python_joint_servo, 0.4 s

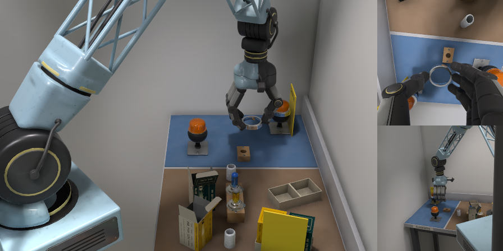R joints 8 39 24 101 -22 44 -117, 726 105 106, 0 0 -100, -80 61 0, 53, tips 0 -38 176, 30 32 178, 0 38 179, -30 31 178. Torso joints 536. Camera -147 -747 803, 52 68 -51, 79 -62 -2
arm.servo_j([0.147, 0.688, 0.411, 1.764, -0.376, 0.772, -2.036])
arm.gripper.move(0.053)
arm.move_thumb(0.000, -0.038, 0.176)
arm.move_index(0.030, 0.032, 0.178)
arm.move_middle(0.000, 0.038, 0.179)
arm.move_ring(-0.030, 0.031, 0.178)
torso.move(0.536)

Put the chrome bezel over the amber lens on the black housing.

arm.servo_j([0.203, 0.609, 0.612, 1.907, -0.487, 0.787, -2.475])
arm.gripper.move(0.038)
arm.move_thumb(0.000, -0.032, 0.175)
arm.move_index(0.030, 0.031, 0.178)
arm.move_middle(0.000, 0.030, 0.177)
